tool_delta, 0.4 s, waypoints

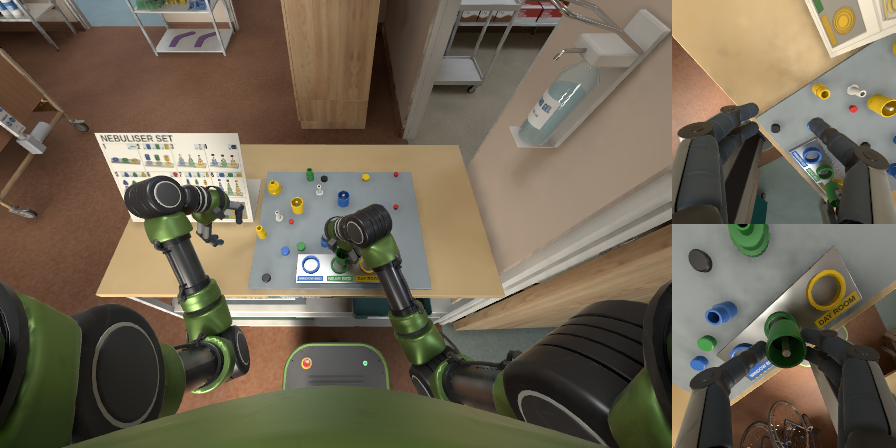R 18 704 305, 4 100 -2, 81 -4 -58, 34, tips 0 -25 144, 12 26 146, -12 26 146. L -293 634 346, 0 100 0, 64 0 77, 56, tips 0 37 145, 12 -36 147, -12 -36 147. Base. Head 0 60. Camera 1632, 0 87 50, 100 0 0

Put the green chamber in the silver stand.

R493495525502500501486t500511497i500490498m500490498 L500501500500500500501t500500501i500500500m500500500 B500500500 E500500
